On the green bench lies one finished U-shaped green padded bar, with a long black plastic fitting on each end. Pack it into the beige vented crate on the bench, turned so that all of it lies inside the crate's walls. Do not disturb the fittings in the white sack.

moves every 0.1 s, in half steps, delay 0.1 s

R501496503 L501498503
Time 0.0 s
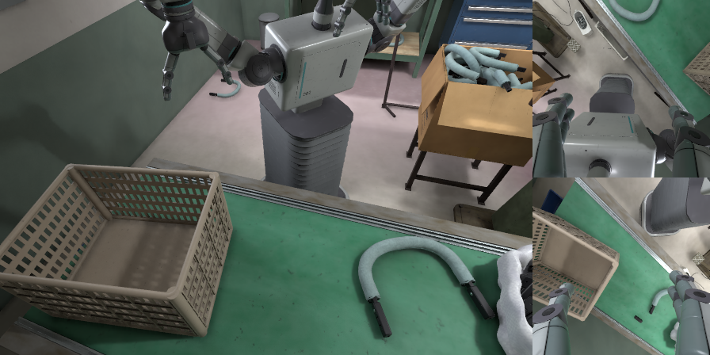C547 R455592407500600500589500545126t500425646i512574647m488574647e422567488 L558582456500600500411500455126t500575645i512426647m488426647e627556511

R500490504 L499490506e504508479
R500474509498500499500e496478503 L500474509498500499500e510514458
R499456511e495458504 L500458509e508508448
R498446508e497446501 L498448508e500500453
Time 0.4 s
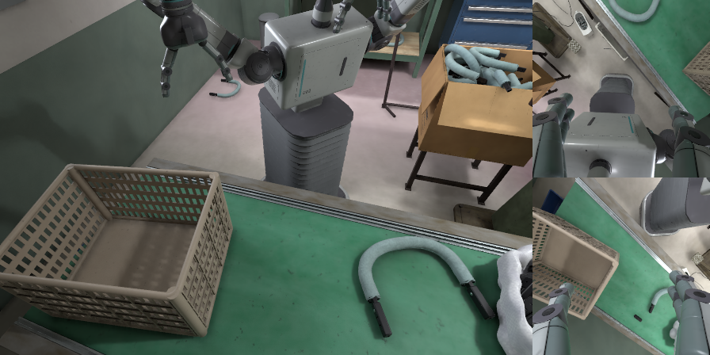C547 R455588407500600500589500545126t500425646i512574647m488574647e421565489 L557578457500600499411500455126t500575645i512426647m488426647e628557508

R500446504e500442496 L499448506e493494461
R503456499e499446493 L503456499e494486477
R505470496e496450494 L505470496e497476492
R506488496502500501500e497472492 L505488496502500501500e501484498
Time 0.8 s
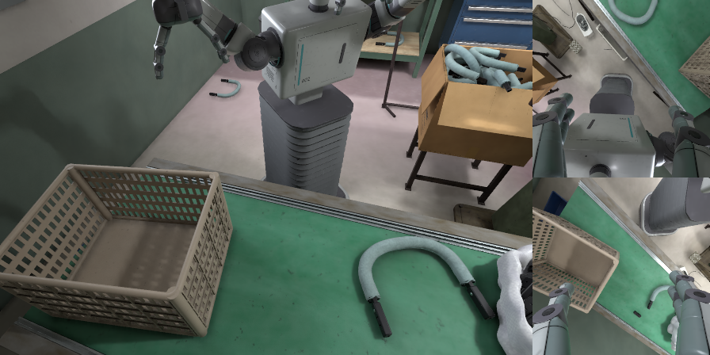C547 R455578408500600500589500545126t500425646i512574647m488574647e421554490 L557568457500600499411500455126t500575645i512426647m488426647e628555500

R504498500 L505498498
hold
hold
L499496506
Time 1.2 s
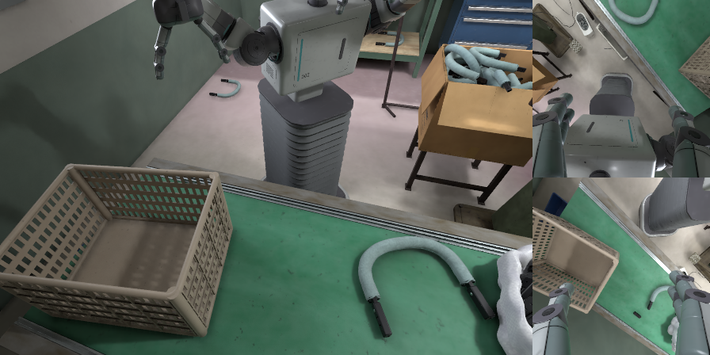C547 R455578407500600501589500545126t500425646i512574647m488574647e420550489 L558568456500600500411500455126t500575645i512426647m488426647e629553500

hold
R499494506498500499500
R499496502496500498500
R500498500496500495500
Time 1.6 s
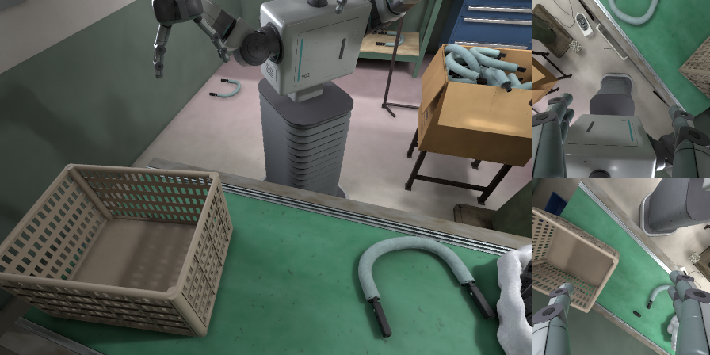C547 R455578407501600500589500545126t500425646i512574647m488574647e420551489 L558568456500600500411500455126t500575645i512426647m488426647e628553500

R499498497496498491500
R497496496493498487500
R498494495489498486500
R499494493487498482500
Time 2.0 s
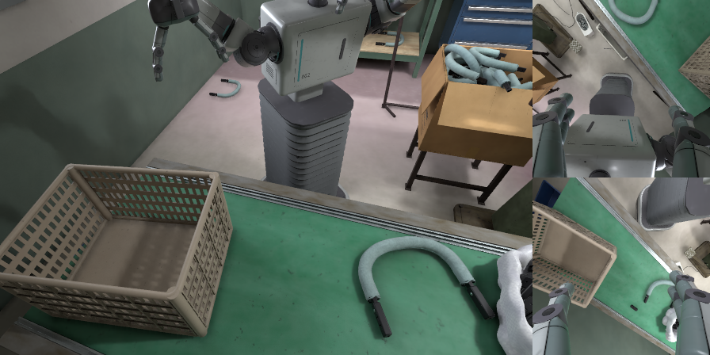C547 R455578405507600496589495546126t500425646i512574647m488574647e418553489 L558568456500600500411500455126t500575645i512426647m488426647e628553500

R500494491486496479500
R504494488485496477500e465546493
R505492485482496473500e463554490
R508488484481494472500e463558488
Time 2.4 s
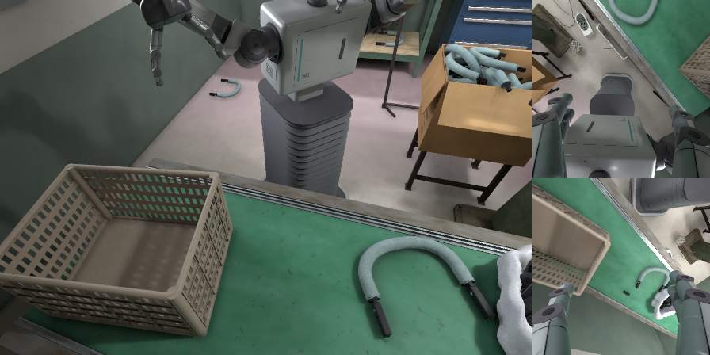C547 R455577402523596486586487549126t500425646i512574647m488574647e412561490 L558568456500600500411500455126t500575645i512426647m488426647e628553500

R512482481480494469500e464560486
R518478482479494467500e469562482
R523474481477492466500e471568478
R528468481475490465500e474570471
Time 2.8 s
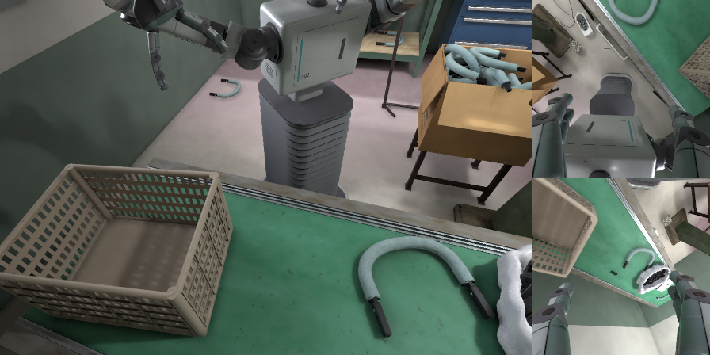C547 R459574397545585474579475556126t500425646i512574647m488574647e404573487 L558568456500600500411500455126t500575645i512426647m488426647e629553500

R532460481474488462500e478570464
R539450484474488460500e482574455
R548440486472486459500e490570450
R558436492474484458500e498564443
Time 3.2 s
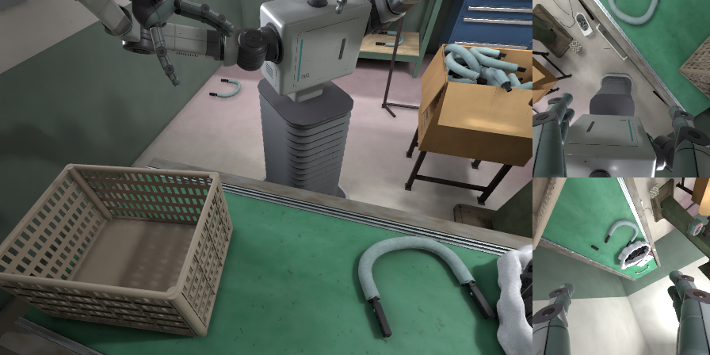C547 R466565393569563465566466567126t500425646i512574647m488574647e400588480 L558568456500600500411500455126t500575645i512426647m488426647e629553500

R577444494479478458500e505558437
R605456497482472455500e512560428
R629474503493466456500e522550421
R651506512515458465500
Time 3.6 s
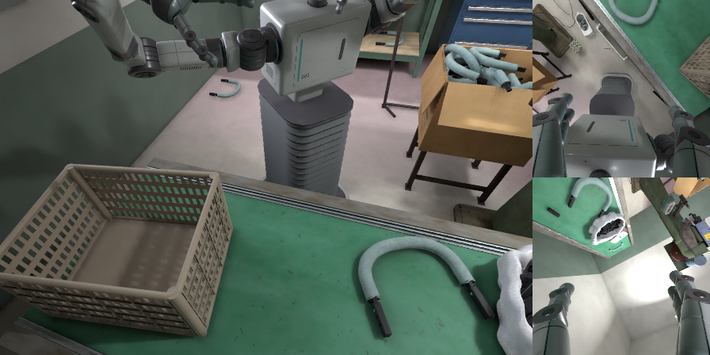C547 R484554391590534472541460582126t500425646i512574647m488574647e400600468 L558568456500600500411500455126t500575645i512426647m488426647e629553500

R655552518539454484500
R646582530552452500500e555532400
R638592541554452509500e563528407
R633588543545456514500e572528411
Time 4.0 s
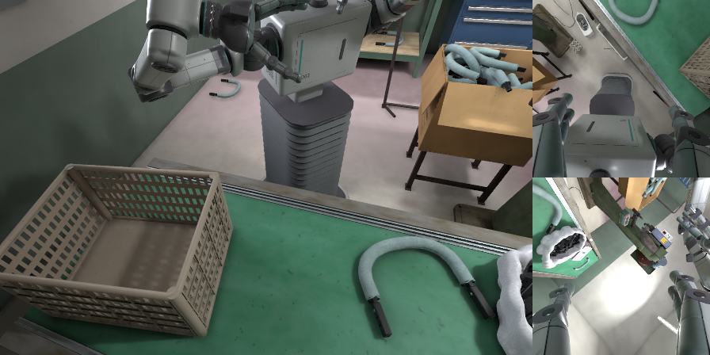C547 R516566396595528511510433574126t500425646i512574647m488574647e410609447 L558568456500600500411500455126t500575645i512426647m488426647e629553500

R637586527525466517500e584520410
R646584514505472516500e589508418
R651584516491476518500e595490425
R650586527483478520500e596478435
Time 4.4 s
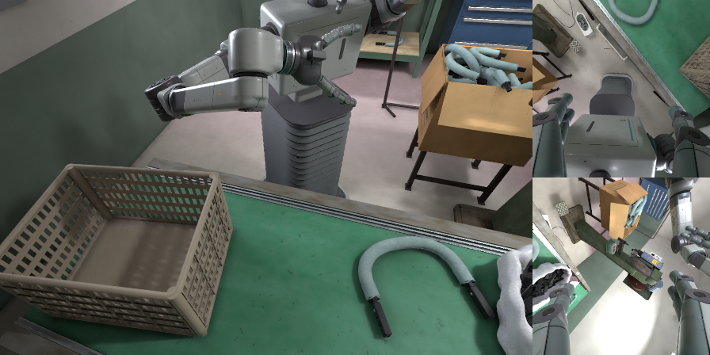C547 R545585402585535539502424565126t500425646i512574647m488574647e427612429 L558568456500600500411500455126t500575645i512426647m488426647e629553501

R643586537479478523500e602468442
R630590544476480526500e601460453
R619594548470480527500e597452464
R602594546468480527500e597446473
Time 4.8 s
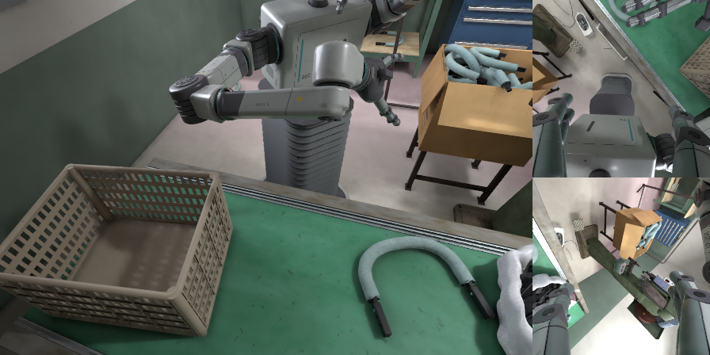C547 R574605410570555545503435576126t500425646i512574647m488574647e448606417 L558568456500600500411500455126t500575645i512426647m488426647e628553500

R589596541465482529500e597442482
R571596532463484528500e592440491
R555590524463484528500e588436500
R541586512463484528500e585440505
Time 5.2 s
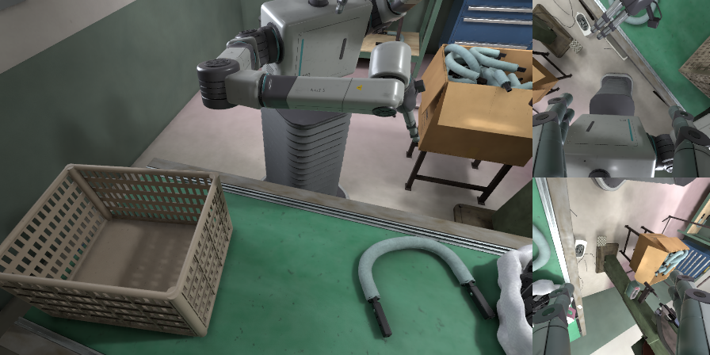C547 R591626417551578537502456590126t500425646i512574647m488574647e467594413 L558568456500600500411500455126t500575645i512426647m488426647e628553501

R529578501461486527500e579444513
R519568489460488526500e571444518
R510560480460488525500e568450521
R502548474463488524500e563450526
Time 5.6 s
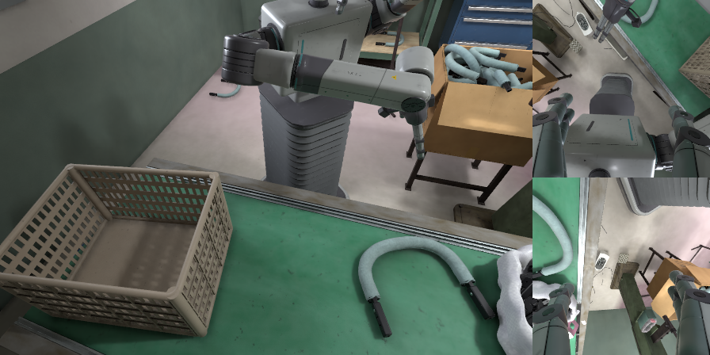C547 R596643415531594517498482598126t500425646i512574647m488574647e483582416 L558568456500600500411500455126t500575645i512426647m488426647e628553500

R495540470466490523500e556456526
R492530467468492519500e550464525
R490522461470492519500e545468525
R488516462473494518500e541470525
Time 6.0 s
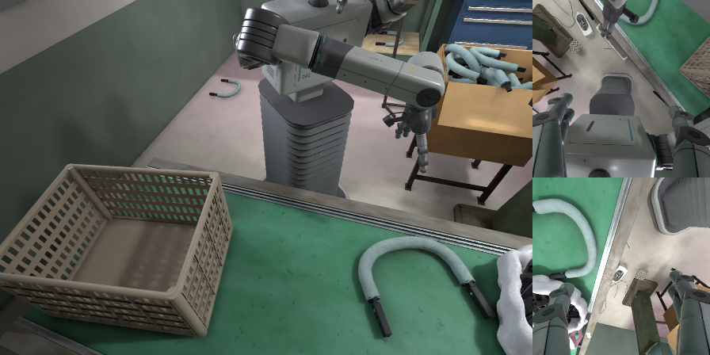C547 R595652408515599496492505600126t500425646i512574647m488574647e494572421 L558568456500600500411500455126t500575645i512426647m488426647e628553500

R488508467477494515500e536476523
R489502472478496511500e528482519
R491500478484496510500e523486516
R493496483488498505500
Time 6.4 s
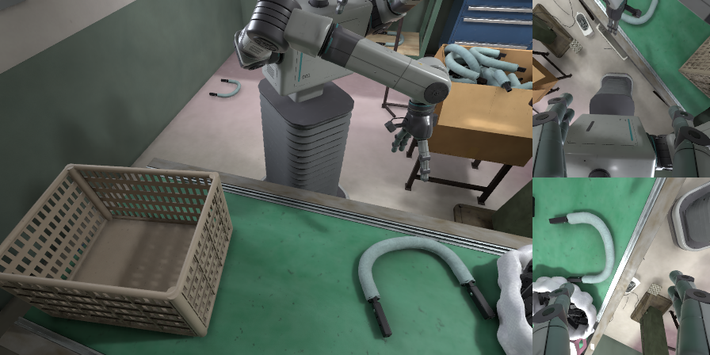C547 R592654400506598480487520597126t500425646i512574647m488574647e500566426 L558568456500600500411500455126t500575645i512426647m488426647e628553500

R497498489491500504500
R497498496496500503500
hold
hold
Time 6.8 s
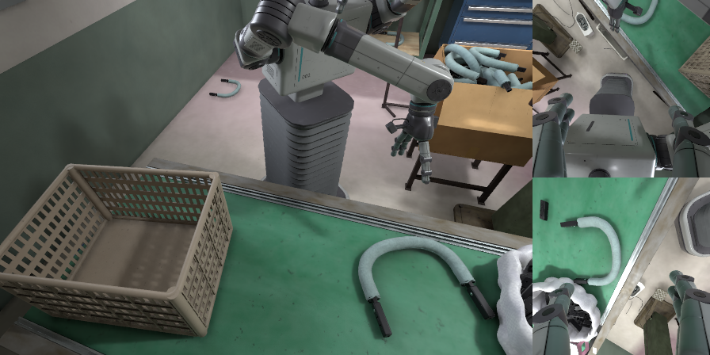C547 R592654398503597476486524596126t500425646i512574647m488574647e503564428 L558568456500600500411500455126t500575645i512426647m488426647e628553500

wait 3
R500494504
hold
R498496504
R498498504
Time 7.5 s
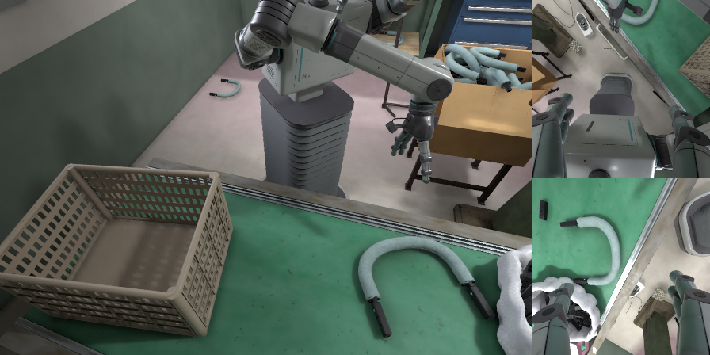C547 R592654398504597476486524596126t500425646i512574647m488574647e502564428 L558568456500600500411500455126t500575645i512426647m488426647e628553500

hold
Rt500502500i500498500m500498500
R500504496t500508500i500492500m500492500
R501514489t500512500i500488500m500488500e504526484
R502530474502500501500t500511500i500489500m500489500e504550471
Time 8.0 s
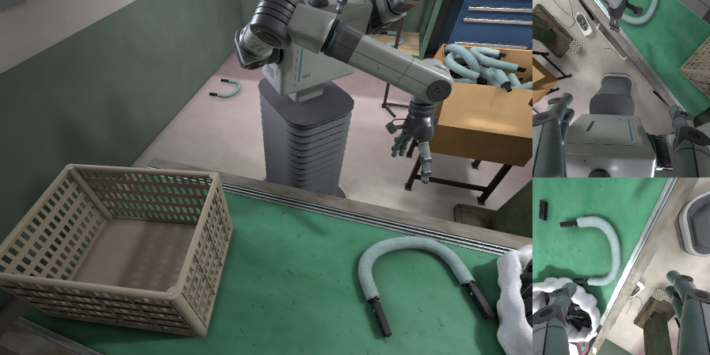C547 R592655397503597476486524596120t500431646i512568647m488568647e502564428 L558568456500600500411500455126t500575645i512426647m488426647e628553500

R505548460t500508499i500489499m500489499e504570462
R505566451504500500500t500506500i500489500m500489500e508590457
R507576447504500500500t500505500i500489500m500489500e514590464 Le501502498
R503586450504500500500t500506500i500489500m500489500
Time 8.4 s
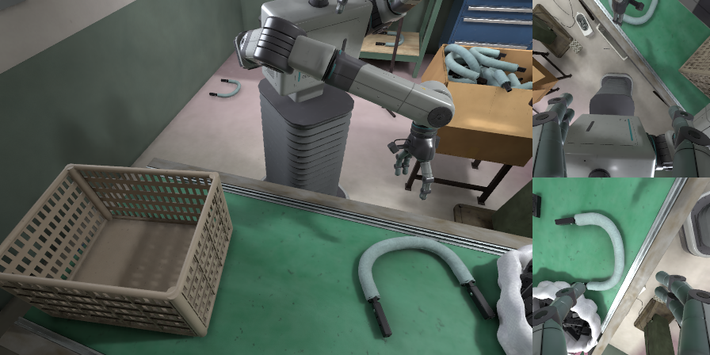C547 R593666389503598479486521597095t500442646i512553647m488553647e503577421 L558568456500600500411500455126t500575645i512426647m488426647e628553500

R505586455503500499500t500507500i500496500m500496500 L500496504
R505588464503500499500t500508500i500496500m500496500
R505586469504500500500i500499500m500499500
R503576477t500504501i500492500m500492500e521576495
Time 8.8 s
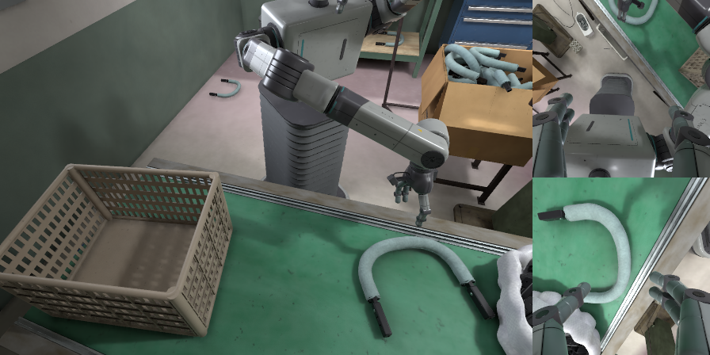C547 R594685379503598483486517597079t500450646i512546647m488546647e508593417 L558568456500600500411500455126t500575645i512426647m488426647e628553500

R501562485502500501500t500499500i500499500m500499500e517566497
R501542494t500503500
R501526498t500512498i500493499m500493499
R500510500t500501500i500501500m500501500
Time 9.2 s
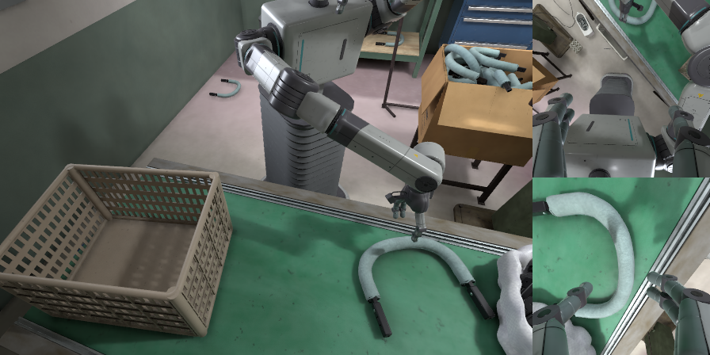C547 R594698376502599485486515598074t500453646i512544647m488544647e511605416 L558568456500600500411500455126t500575645i512426647m488426647e628553500

Rt500499500
hold
hold
R499502502t500502500i500498500m500498500
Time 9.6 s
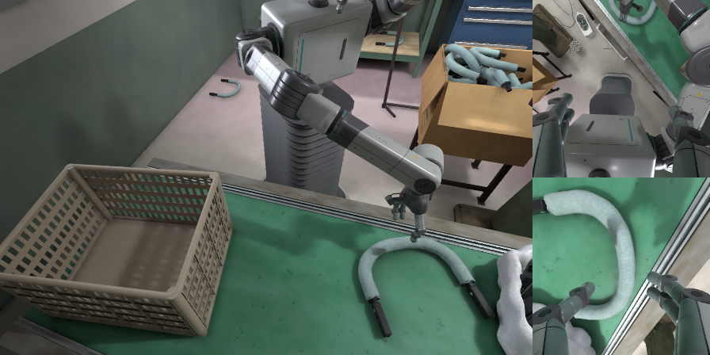C547 R594699376502599484486516598072t500455646i512544647m488544647e511606416 L558568456500600500411500455126t500575645i512426647m488426647e628553501

R498508504t500505500i500495500m500495500
R499522506
R498532508t500500499i500499500m500499500
R499542506t500508499i500494499m500494499
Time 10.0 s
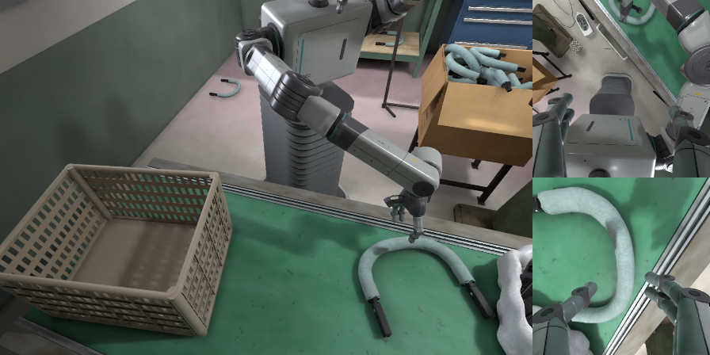C547 R594702376502599484486516598064t500459646i512540647m488540647e512607417 L558568456500600500411500455126t500575645i512426647m488426647e628553500

R499548502501502498500t500502500i500498500m500498500
R500550500t500506500i500495500m500495500
R501544498t500498500i500501500m500501500
R501538498t500498500
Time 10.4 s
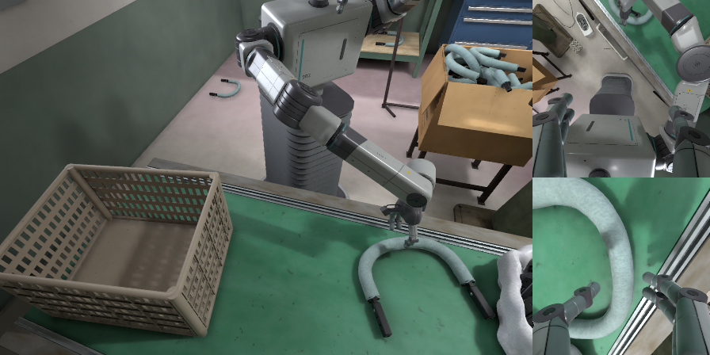C547 R594713376502599485487515598056t500463645i512536647m488536647e513614417 L558568456500600500411500455126t500575645i512426647m488426647e628553500

R499532497
R499526497
R501518498
R500512500
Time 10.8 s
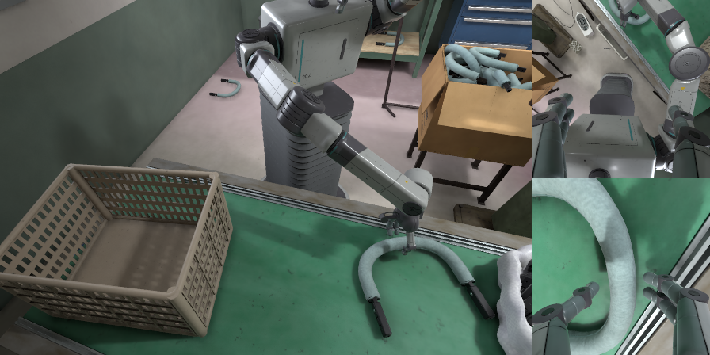C547 R594720375502599485487515598060t500461645i512538646m488538646e515620419 L558568456500600500411500455126t500575645i512426647m488426647e628553500

R499506502
hold
hold
hold
Rt500505500i500495500m500495500
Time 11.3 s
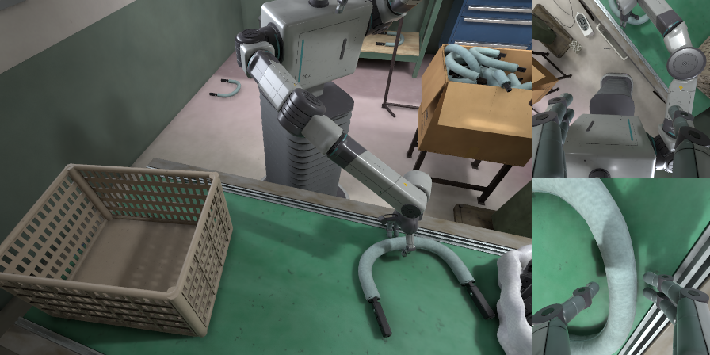C547 R594722375502599485487515598060t500461645i512538646m488538646e516621419 L558568456500600500411500455126t500575645i512426647m488426647e628553500

R498498504
Rt500505500i500495500m500495500
Rt500505500i500495500m500495500
Rt500505500i500495500m500495500
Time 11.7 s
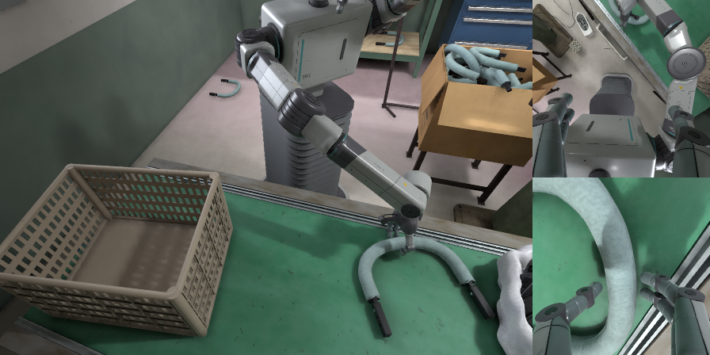C547 R594722375502599485487515598051t500466645i512533646m488533646e516621419 L558568456500600500411500455126t500575645i512426647m488426647e628553500

Rt500505500i500495500m500495500
Rt500505500i500495500m500495500
Rt500505500i500495500m500495500
Rt500505500i500495500m500495500
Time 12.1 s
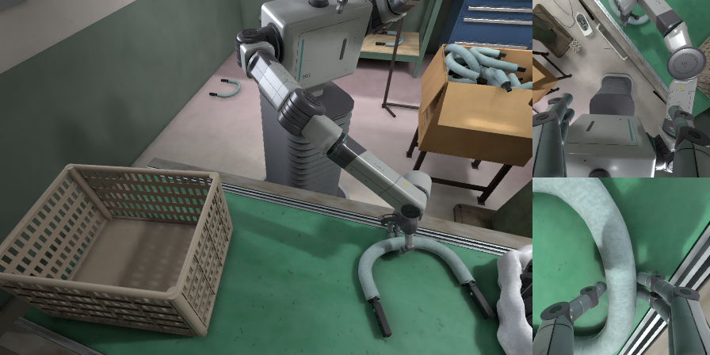C547 R594722375502599485487515598039t500472645i512528647m488528647e516622419 L558568456500600500411500455126t500575645i512426647m488426647e628553500

Rt500505500i500501500m500501500
Rt500506498i500495499m500495499
Rt500519493i500485495m500485495
Rt500529486i500475491m500475491
R498494504t500531485i500474490m500473490
R494490504t500531485i500473491
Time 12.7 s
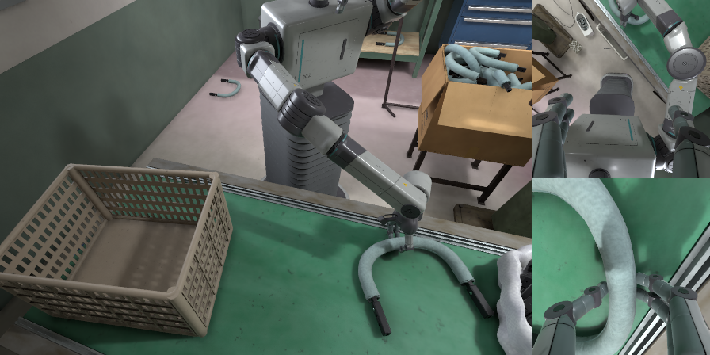C547 R594722375502599485487515598032t500476645i512525646m488525646e516622419 L558568456500600500411500455126t500575645i512426647m488426647e628553500

R488482505
R478466507i500475491
R471450508
R463430506
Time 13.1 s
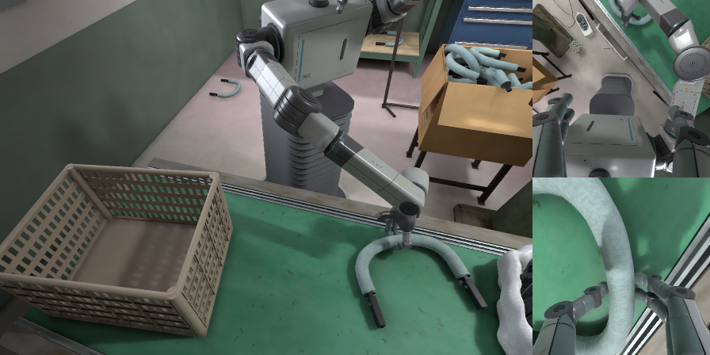C547 R591718376502599485487515598029t500477644i512523646m488523646e513618417 L558568456500600500411500455126t500575645i512426647m488426647e628553500

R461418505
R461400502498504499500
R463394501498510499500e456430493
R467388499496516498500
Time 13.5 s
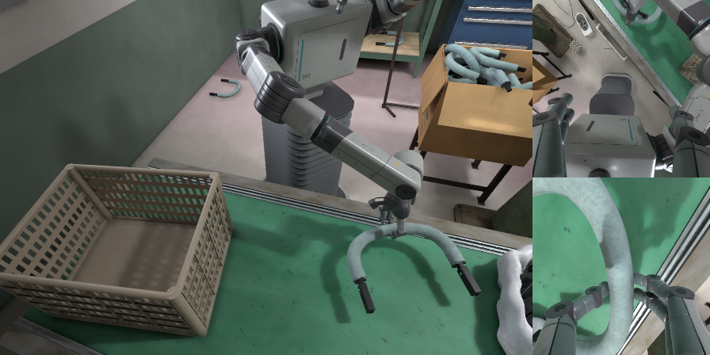C547 R583701376503599484489516598026t500478644i512521645m488521645e502605413 L558568456500600500411500455126t500575645i512426647m488426647e628553500

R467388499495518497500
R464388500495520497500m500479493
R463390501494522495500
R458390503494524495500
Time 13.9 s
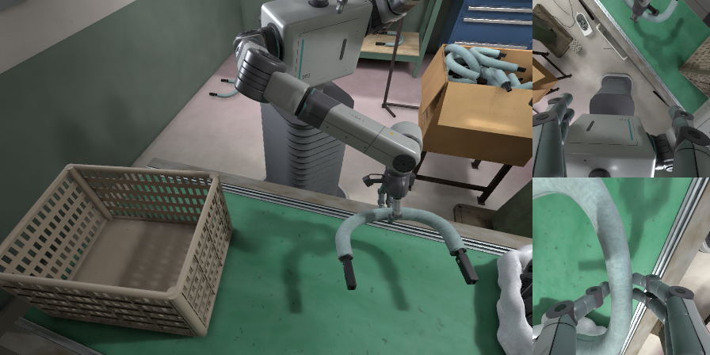C547 R576678376503598481502519598024t500479644i512520645m488520645e491590414 L558568456500600500411500455126t500575645i512426647m488426647e628553500

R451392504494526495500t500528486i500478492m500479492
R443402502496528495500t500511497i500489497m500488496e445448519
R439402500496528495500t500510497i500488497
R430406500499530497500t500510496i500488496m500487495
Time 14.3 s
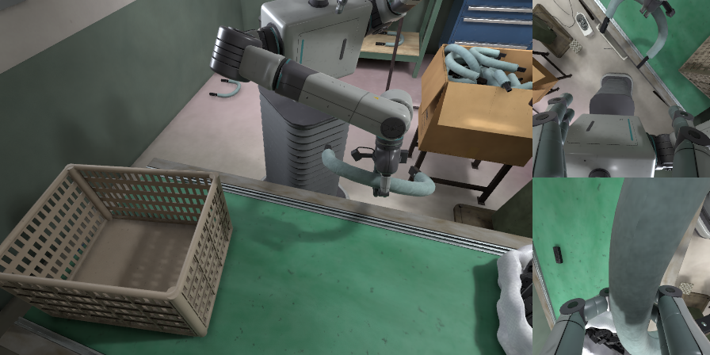C547 R565657375503597476522523595000t500502636i512504641m488505641e478578417 L558568456500600500411500455126t500575645i512426647m488426647e628553500

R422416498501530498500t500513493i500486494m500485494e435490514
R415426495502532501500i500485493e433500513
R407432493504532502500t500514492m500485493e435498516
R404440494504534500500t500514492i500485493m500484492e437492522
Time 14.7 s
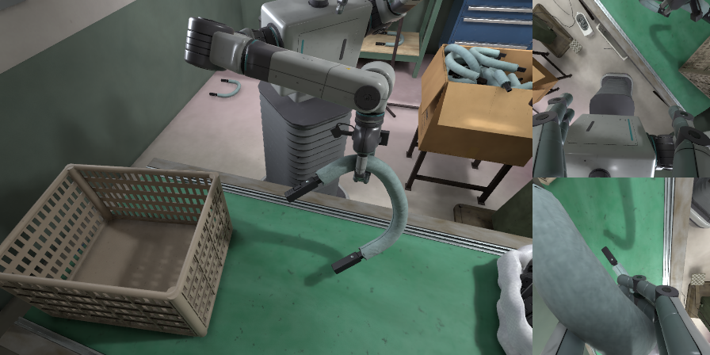C547 R549641374499597476542522588000t500502638i512503642m488503642e463574421 L558568456500600500411500455126t500575645i512426647m488426647e628553500

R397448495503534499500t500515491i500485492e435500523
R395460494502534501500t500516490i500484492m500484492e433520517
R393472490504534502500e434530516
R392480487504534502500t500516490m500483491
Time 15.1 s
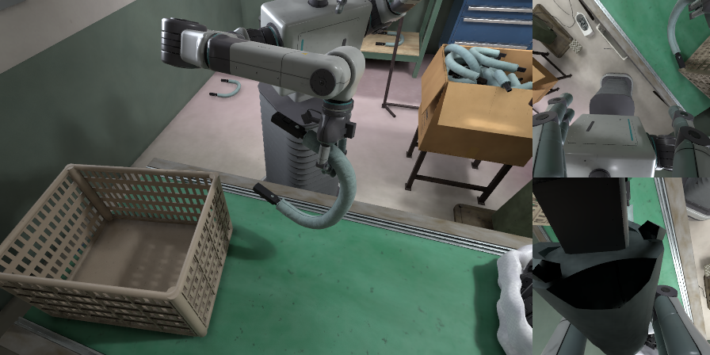C547 R527632373494597479562520576000t500503638i512502643m488503643e448574426 L558568456500600500411500455126t500575645i512426647m488426647e628553500

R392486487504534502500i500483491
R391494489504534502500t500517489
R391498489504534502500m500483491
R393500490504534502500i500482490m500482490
